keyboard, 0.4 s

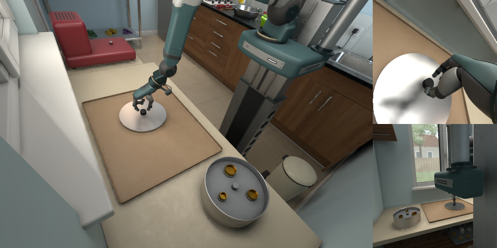R -134 575 633, 0 100 0, -97 0 -24, 21, tips 15 22 124, 16 71 125, 6 44 74. Base. Camera 626, 10 71 69, 99 -14 0

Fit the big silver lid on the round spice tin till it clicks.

> f16 w1 z2 thumb 0 2 0
